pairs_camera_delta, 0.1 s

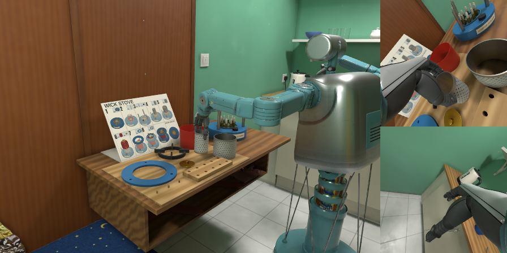R 884 -274 1853, -2 96 29, -12 -29 95, 96, tips 15 -12 123, 21 106 124, 4 106 125. L 55 37 1283, -1 96 29, 33 28 -90, 59, tips 15 -8 124, 21 -82 125, 4 -82 125. Base. Camera 538, 2 -96 -29

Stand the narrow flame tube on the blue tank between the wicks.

R: position x=+0 y=+0 z=+0 | L: position x=+10 y=-51 z=+6 rotation rx=-0.1 ry=+0.0 rz=+0.0 grip=-15 thumb thumb_x=+1 thumb_y=-19 thumb_z=-1 index index_x=+0 index_y=+12 index_z=-1 middle middle_x=+0 middle_y=+6 middle_z=-1 | base forward=+0 left=+0 turn_left=+0.0
